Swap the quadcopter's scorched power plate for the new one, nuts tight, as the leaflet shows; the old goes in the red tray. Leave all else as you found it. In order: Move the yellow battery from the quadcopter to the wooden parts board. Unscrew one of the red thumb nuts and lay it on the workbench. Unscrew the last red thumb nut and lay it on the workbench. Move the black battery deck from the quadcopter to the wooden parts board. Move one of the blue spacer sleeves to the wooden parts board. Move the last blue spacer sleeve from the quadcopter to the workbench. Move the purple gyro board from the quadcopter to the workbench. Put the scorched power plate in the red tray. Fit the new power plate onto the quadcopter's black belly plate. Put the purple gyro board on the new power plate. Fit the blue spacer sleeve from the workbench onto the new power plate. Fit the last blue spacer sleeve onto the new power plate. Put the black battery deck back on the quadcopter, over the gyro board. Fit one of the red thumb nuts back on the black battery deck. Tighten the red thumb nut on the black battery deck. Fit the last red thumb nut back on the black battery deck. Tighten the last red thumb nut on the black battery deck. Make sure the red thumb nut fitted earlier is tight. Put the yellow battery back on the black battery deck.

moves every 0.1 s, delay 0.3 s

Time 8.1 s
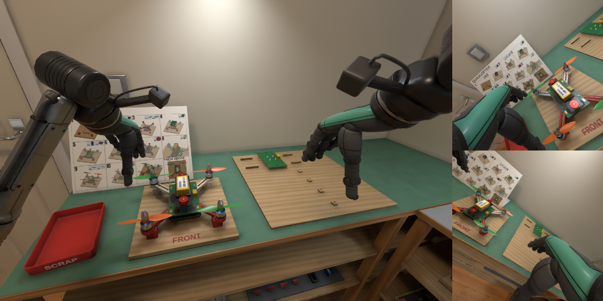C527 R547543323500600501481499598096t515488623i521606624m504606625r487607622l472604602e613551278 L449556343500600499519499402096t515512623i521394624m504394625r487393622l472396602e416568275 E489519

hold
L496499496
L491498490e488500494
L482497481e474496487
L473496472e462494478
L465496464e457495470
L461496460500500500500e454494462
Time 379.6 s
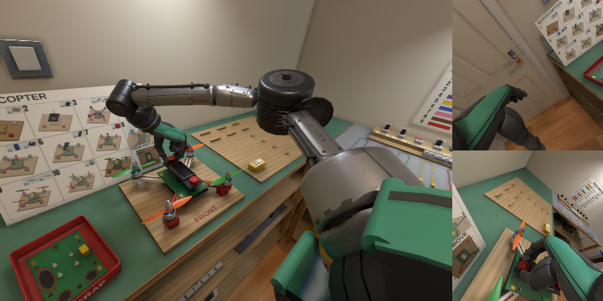C532 R467581371499600500583501556015t513531624i523562625m506561625r490543556l478542551e529522337 L384553243500600500570500429096t515512623i521394624m504394625r487393622l472396602e400547152 E454526

hold
hold
R500496501500492500500t504513496i499494498m500495498
R500493502500482500500t501503499i500498499m500499499
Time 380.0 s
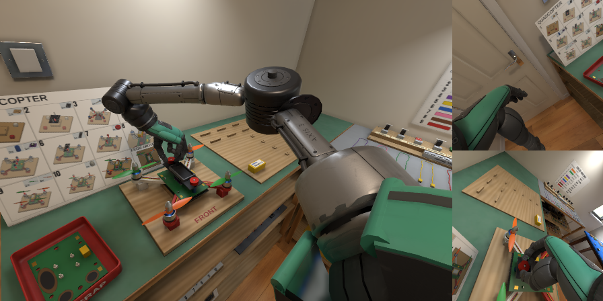C532 R466581371499600500591501541015t514531624i523562625m506561625r490543556l478542551e523522335 L384553243500600500571500429096t515512623i521394624m504394625r487393622l472396602e400547151 E454526

R500493502500467500500t499499500i500501500m500501500e525488501
R500495501500453501500t499499500i500501500m500501500
R501499499500446500500t499497500i500503500m500502500
R501499500500444500500t500496500i500503500m500503500e550502502
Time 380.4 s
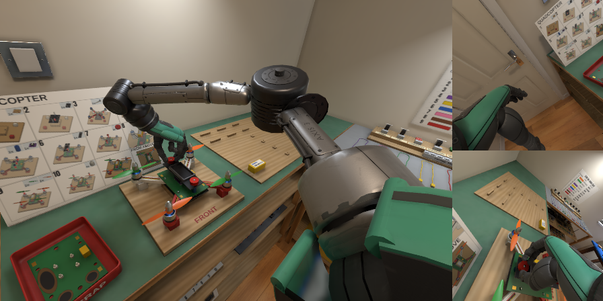C532 R466580371499600500582501557016t515531624i523563625m506561625r490543556l478542551e526521335 L384553243500600500571500429096t515512623i521394624m504394625r487393622l472396602e400547151 E454526

R501499500500444501500t500495500i500505500m500506500r500499502l500499501
R501499499500445501500t501496500m500506500r500500504l500500503e553510496
R501501499500445501500r500499504l500499504
R501500501500445501500r500497504
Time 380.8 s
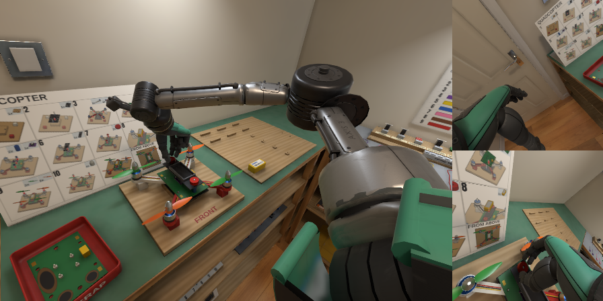C532 R466579371500600499518501598022t514528624i523565625m506564625r490543556l478542551e543519336 L384553243500600500570500429096t515512623i521394624m504394625r487393622l472396602e400547151 E454526

R501499501500448502500r500497504l501497504e533514492
R501500501500452502500r500498504l501498503
R501499501500455501500r500500502l501499503
R501500502500456501500r500500502
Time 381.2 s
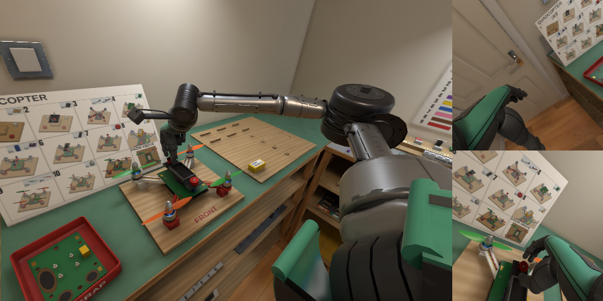C532 R467580371501600499442501581029t515525624i523569625m506569625r490540561l478541555e563524334 L384553243500600500570500429096t515512623i521394624m504394625r487393622l472396602e400547151 E454526

R500500502499455501500r500501502
R500500502499453501500l500500501e483510507
R500500501499451501500 Le500500500
R500501500499448501500e463510511
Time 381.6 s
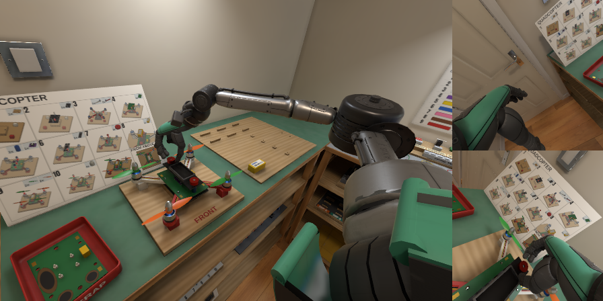C532 R467580371500600501404500528029t515524624i523569625m506569625r490539565l479539559e568528333 L384553243500600500571500429096t515512623i521394624m504394625r487393622l472396602e400547151 E454526

R499498500499445501500
R500502499499444500500
R498500499499446500500
R498503499499458500500
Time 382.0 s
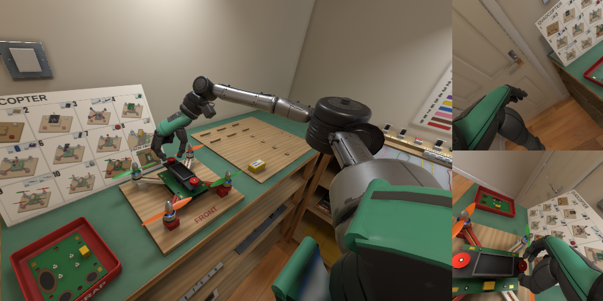C532 R467580371500600501410500457029t515524624i523569625m506569625r490540566l478539559e558531337 L384553243500600500571500429096t515512623i521394624m504394625r487393622l472396602e400547151 E454526

R499506498499472499500e462500497
R501505499499486499500
hold
Ri501500500
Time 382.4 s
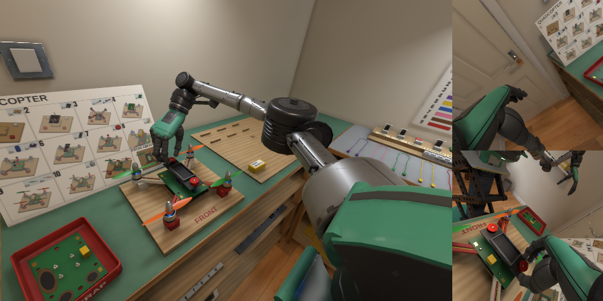C532 R466581371499600500457500410029t515524624i523569625m506569625r490540566l478539559e535534339 L384554243500600500571500429096t515512623i521394624m504394625r487393622l472396602e400547151 E454526

Rm500500501
Ri501501501m500501501
Rt500505500i500496500m500495500
Rt500509501i500494501m500495500
Rt500504500i500495500m500495500
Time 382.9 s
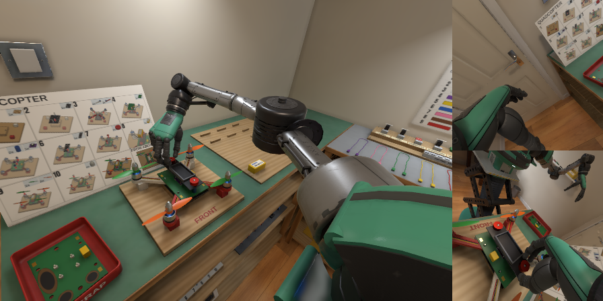C532 R466581371499600499464499407029t515524624i523568625m506569625r490540566l478539559e530534338 L384553243500600500571500429096t515512623i521394624m504394625r487393622l472396602e400547151 E454526

Ri500495500m500495500
Rt501502500i500498500m500499500
Rt501511497i500495498m500497498r500500499l501500499
Rt502520494i499492497m500494497r500500497l501500497
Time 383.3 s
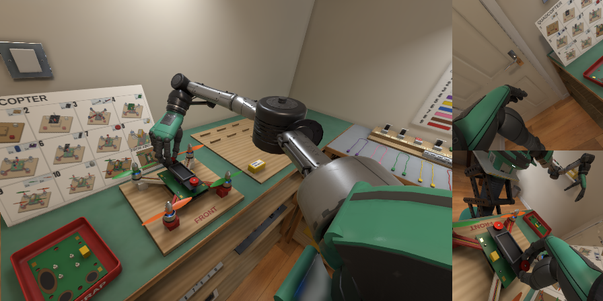C532 R466581371500600499464499407020t514529625i524564626m506564625r490540566l478539559e530534338 L384553243500600500571500429096t515512623i521394624m504394625r487393622l472396602e400547151 E454526

Rt503524492i498489496m500491496
R500499499500504500500t503522493r500500497l501500497
R500499499500510500500t503521493r500500497l501501497
R501499499500520500500
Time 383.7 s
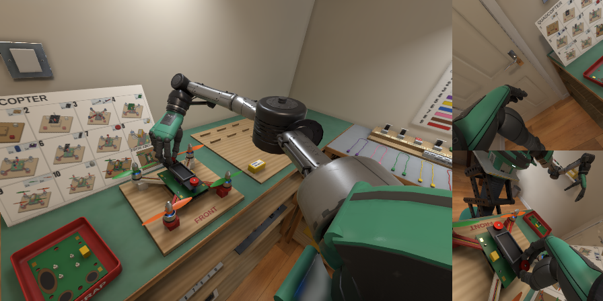C532 R466582371500600499464499407016t514531624i524563625m506563625r490540564l479539558e530534338 L384553243500600500571500429096t515512623i521394624m504394625r487393622l472396602e400547151 E454526

R501499499500530500500r500500497l500500498
R501499500500540500500t504521493r500501497l500500498e548497500
R501499500500548499500
R501499500500552500500
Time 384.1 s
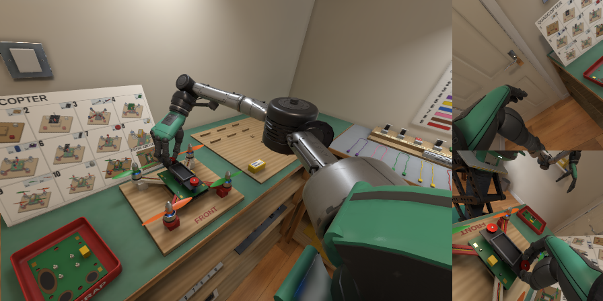C532 R467582371500600500446500416016t513532624i524563625m507563625r490540561l479540554e536534339 L384553243500600500570500429096t515512623i521394624m504394625r487393622l472396602e400547151 E454526

R500499500501554500500i498488496r500501498l500501499
R500499500501552500500e539494489
R500499500500548501500
R500499500500546501500r499501499l500501499
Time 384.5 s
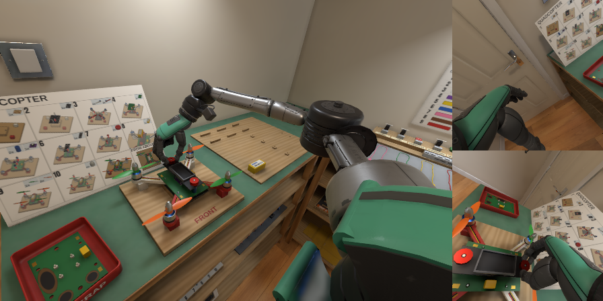C532 R467582371501600500405500470016t514532624i524563625m507563625r490541558l479540553e556533337 L384553243500600500571500429096t515512623i521394624m504394625r487393622l472396602e400547151 E454526

R500499500500545500500
R500499500500545499500
R500499500500548499500t507520493r500501499
R499500500500552499500e479488507
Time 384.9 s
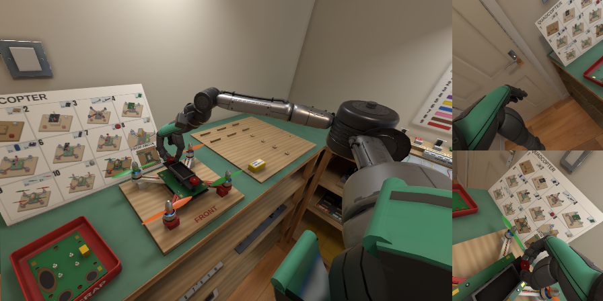C532 R467581371500600500408500539015t513532624i524563625m507563625r490542557l478541551e568531333 L384553243500600500570500429096t515512623i521394624m504394625r487393622l472396602e400547151 E454526

R499500501501554500500
R499500501501554499500
R499500501500554499500e452487508
R499500501500555499500
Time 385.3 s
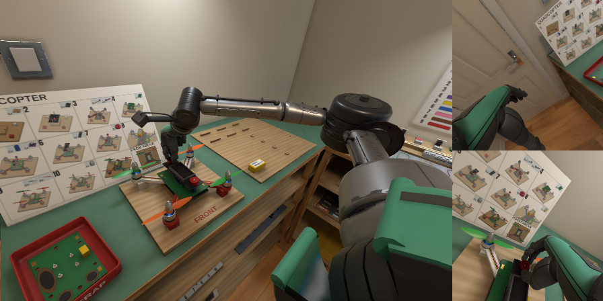C532 R467581371500600499456501590015t512533624i524563625m507562625r490543556l478542551e564528335 L384553243500600500570500429096t515512623i521394624m504394625r487393622l472396602e400547151 E454526

R499499501500555499500
R499499501499554498500t507521492m499494497e449499499
R499500501499549498500e453498496
R500500501499542498500e460492493
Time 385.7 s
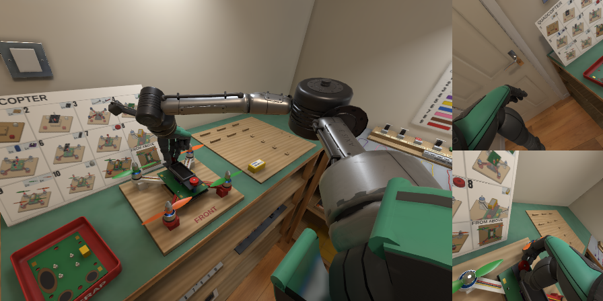C532 R467581371499600500532500595015t513531624i524562625m507561624r490543556l478542551e547524338 L384553243500600500571500429096t515512623i521394624m504394625r487393622l472396602e400547151 E454526

R500499501500532499500e472489492
R500499502500523500500
R500499502499513500500
hold
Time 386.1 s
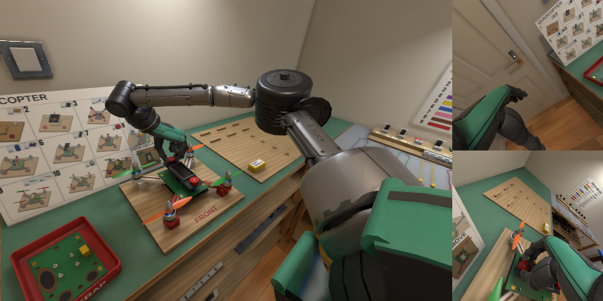C532 R467581371500600500583500555015t514531624i523563625m506561624r490543556l478542551e528522336 L384553243500600500571500429096t515512623i521394624m504394625r487393622l472396602e400547151 E454526

hold
R500496501500492500500t506518495i499490497m500496499
R500493501500482500500t502508498i499496499m500498499
R501494502499467501500t499500500i500500499m500501500e528489502
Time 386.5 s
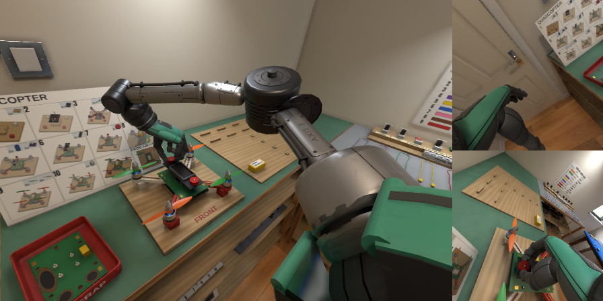C532 R467581371500600500591500541015t514531624i523562625m506561624r490543556l478542551e523521335 L384553243500600500570500429096t515512623i521394624m504394625r487393622l472396602e400547151 E454526

R501496501499453501500t499499500i500501500e538488503
R501500499499446501500t499494501i500505501m500503500
R500500499500444501500t499494500i500504500m500503500
R500500499500444501500t500494500i500505500m500505500r500500501e554507499
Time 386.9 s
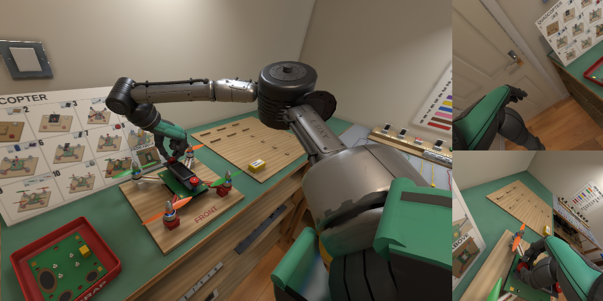C532 R467579371500600500571500570012t515534623i523561624m506561624r490543556l478542551e529519336 L384553243500600500570500429096t515512623i521394624m504394625r487393622l472396602e400547151 E454526

R500500499500444501500t500495500m500504501r500499502l501498503
R501500499500444501500t501497500m500504501r500498506l501498505
R501499500500445501500r500499504l500499504e541517493
R501500500500448501500i500501500m501502500l500499502
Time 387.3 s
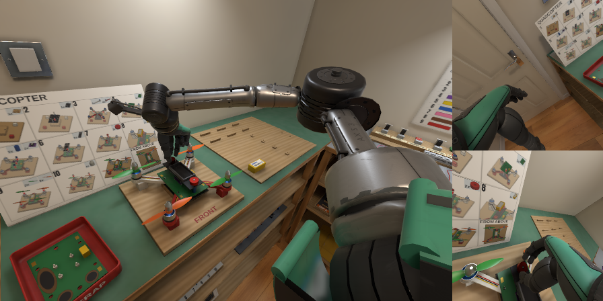C532 R467579371500600500499500600024t514527624i523567625m506566624r490543556l478541551e549519336 L384553243500600500570500429096t515512623i521394624m504394625r487393622l472396602e400547151 E454526

R501500501499452502500r500498503l500500502
R500500501499454502500r500498504
R500499501500455502500e502505499
R500499501500455501500r500500502l500500502
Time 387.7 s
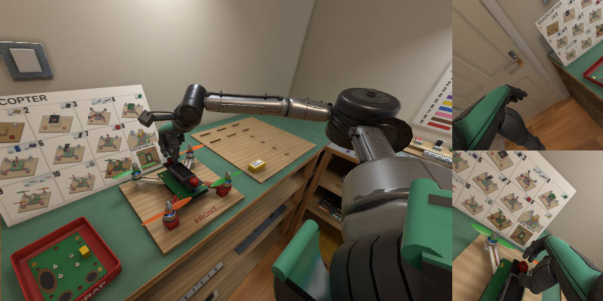C532 R467580371501600500429500570029t515525624i523569625m506569625r490541561l478539556e565525334 L384553243500600500571500429096t515512623i521394624m504394625r487393622l472396602e399547151 E454526

R500499501499453501500r500501501e483511507
R500500501499450501500r500501501 Le499502501
R499501501499448501500l501500501
R498497500499446502500
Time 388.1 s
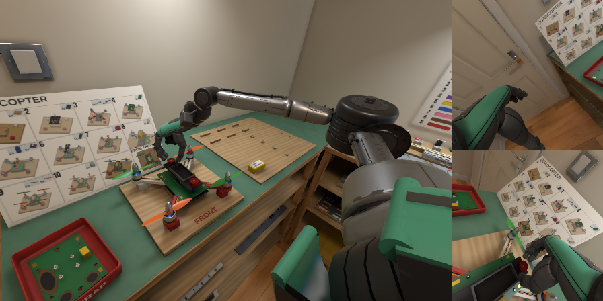C532 R467580371501600501401501512029t515525624i523569625m507569625r490539565l478539558e567528334 L383554243500600500571500429096t515512623i521394624m504394625r487393622l472396602e400547151 E454526

R499501499498444501500
R499500499499446500500
R498503499499458500500
R499505499499472500500
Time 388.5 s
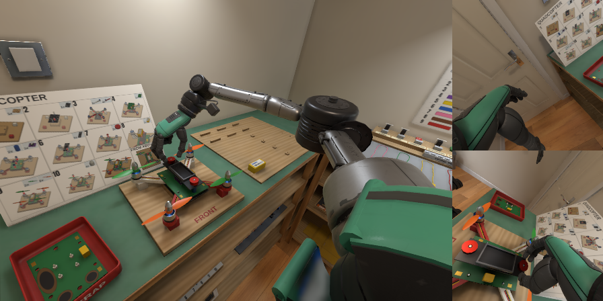C532 R467580371500600501420500439029t515525624i523569625m507569625r490540566l479539559e553531338 L384553243500600500571500429096t515512623i521394624m504394625r487393622l472396602e400547151 E454526

R501504499499486500500
R501501499
hold
R500501499500500499500t500499501
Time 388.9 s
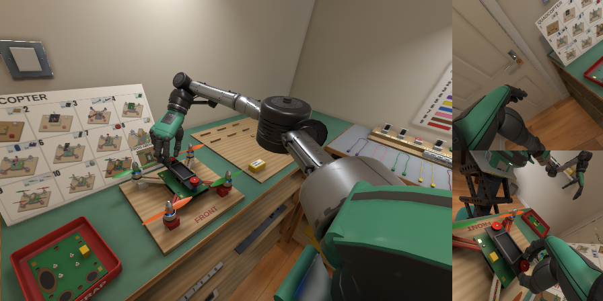C532 R467581371499600500463499407029t515525624i523569625m507569625r490540566l479539559e532534338 L384553243500600500571500429096t515512623i521394624m504394625r487393622l472396602e400547151 E454526

Ri501501501
hold
R501500500t500505500i501496501m500495501
Rt500506500i501495500m500490501
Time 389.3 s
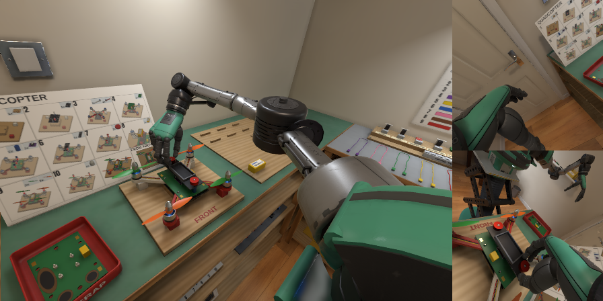C532 R466581371499600499465499406029t515524624i523568625m507569625r490540566l479539559e530534338 L384553243500600500570500429096t515512623i521394624m504394625r487393622l472396602e400547151 E454526

Rt500506500i501494500m500495500
Rt500505500i500495500m500495500
Rt501505499i500497499m500497499
Rt502513496i499494497m499493497r500500498l500500498
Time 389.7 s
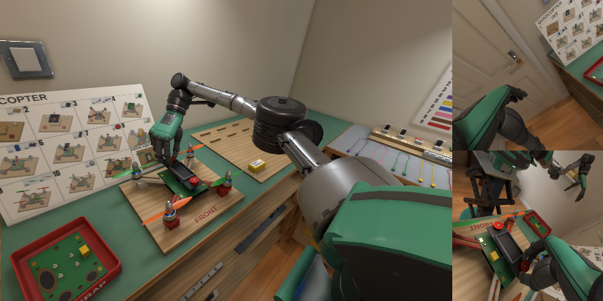C532 R466581371500600499465499406020t515528625i524564626m507563626r490540566l479539559e530534338 L384553243500600500571500429096t515512623i521394624m504394625r487393622l472396602e400547151 E454526

Rt502520493i498490496m499490495r500500497
Rt502515496i499493498m499493497l501500497
R501499500500504500500t502514496i499492498r500500497
R501499500500510500500r500500497l501501498
R501499500500520500500l500500498
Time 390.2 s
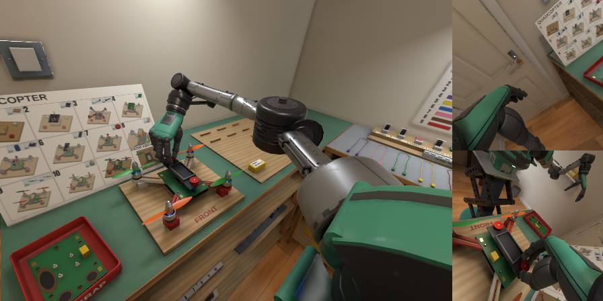C532 R467581371500600499465499406016t514531624i524562625m506561625r490540564l479539557e530534338 L384553243500600500571500429096t515512623i521394624m504394625r487393622l472396602e400547151 E454526

R501499500500530500500t503516495i498491497m500492497r500500497l500500498e538496502
R501499500500540499500t503518494i498490497m500491496l500500498
R501499500501549499500t504520493i498489496m500490496r500501497l500501498
R501499500501553500500l500501498
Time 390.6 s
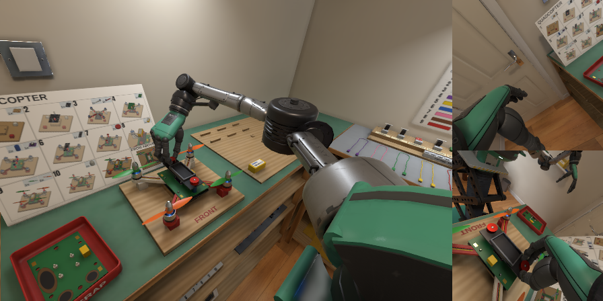C532 R467581371500600500446500416016t514531624i524562625m506562625r490540561l479540555e536534339 L384553243500600500570500429096t515512623i521394624m504394625r487393622l472396602e400547151 E454526

R501499500500554501500r500501498e549495489
R501499500500552501500r500501498l500501499
R501499500500549501500
R500499499500546500500
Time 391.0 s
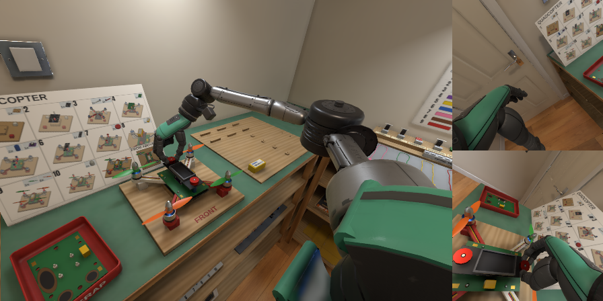C532 R467582371501600500405501470016t514531624i524562625m506561625r490541558l479541552e556533337 L384553243500600500570500429096t515512623i521394624m504394625r487393622l472396602e400547151 E454526

R500499499500545500500i498488496r499502499
R500499499500546500500
R500499500501549499500e489491504
R499500500501552499500t507517494m499489495
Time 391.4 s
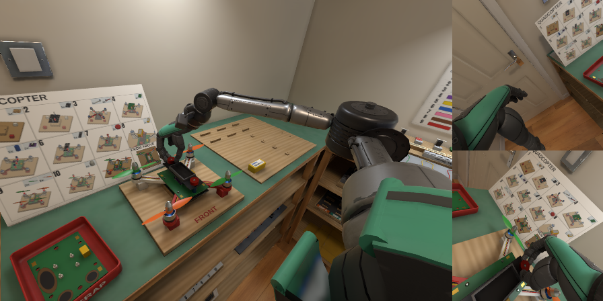C532 R467582371500600499408501538015t513532624i524562625m506562625r490542556l478542551e568531333 L384553243500600500570500429096t515512623i521394624m504394625r487393622l472396602e400547151 E454526

R499500500501554499500
R499500500500554499500e459487509
R499500501500554499500t508518494i497488496
R499500501501555499500e448489505
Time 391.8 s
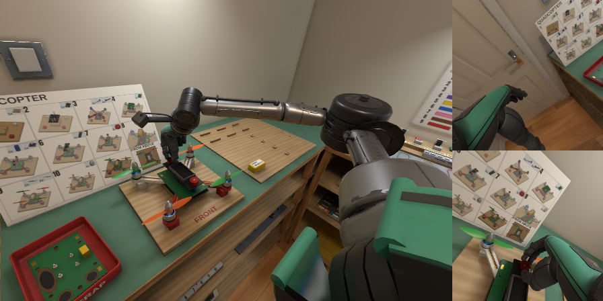C532 R467581371500600499456500590014t512532623i525562625m506561625r490543556l478542551e564528335 L384553243500600500571500429096t515512623i521394624m504394625r487393622l472396602e400547151 E454526

R499500500501555499500m500493497
R499499501500554498500
R498500501500549498500e454499496
R499500501500542499500e461495494
